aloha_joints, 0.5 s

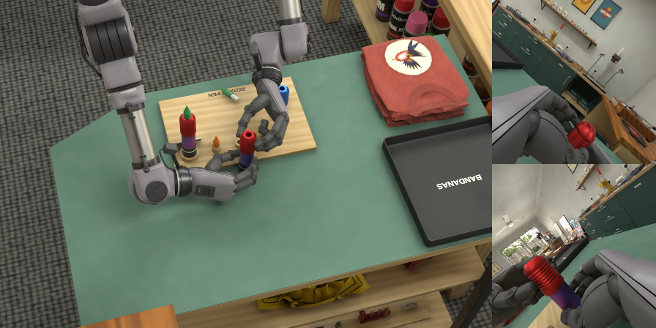R joints 8 -6 39 79 -78 -50, 243 52 859, -59 77 -23, 79 61 1, 22, tips 15 28 124, 22 66 125, 5 65 125, -12 43 55, -28 40 51. L joints -37 -2 82 154 -37 -82, 235 64 921, 60 -77 -24, -79 -61 -1, 31, tips 15 -25 124, 23 -71 126, 5 -71 125, -11 -40 66, -27 -38 59. Torso joints 679. Base. Camera 1181 -223 2321, -53 16 -83, 25 97 3
[-0.651, -0.034, 1.433, 2.695, -0.639, -1.431, 0.33, 0.015, -0.025, 0.124, 0.023, -0.071, 0.126, 0.005, -0.071, 0.125, -0.011, -0.040, 0.066, -0.027, -0.038, 0.059, 0.132, -0.109, 0.683, 1.374, -1.360, -0.879, 0.23, 0.015, 0.028, 0.124, 0.022, 0.066, 0.125, 0.005, 0.065, 0.125, -0.012, 0.043, 0.055, -0.028, 0.040, 0.051, 0.679, 0.000, 0.000, 0.000]

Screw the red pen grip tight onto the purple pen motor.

[-0.584, 0.067, 1.537, 2.144, -0.700, -0.905, 0.12, 0.017, -0.047, 0.117, 0.022, -0.057, 0.123, 0.005, -0.061, 0.121, -0.011, -0.040, 0.063, -0.027, -0.038, 0.056, 0.130, -0.108, 0.684, 1.370, -1.357, -0.874, 0.08, 0.023, 0.074, 0.099, 0.020, 0.042, 0.115, 0.005, 0.044, 0.115, -0.012, 0.042, 0.056, -0.028, 0.040, 0.051, 0.679, 0.000, 0.000, 0.000]
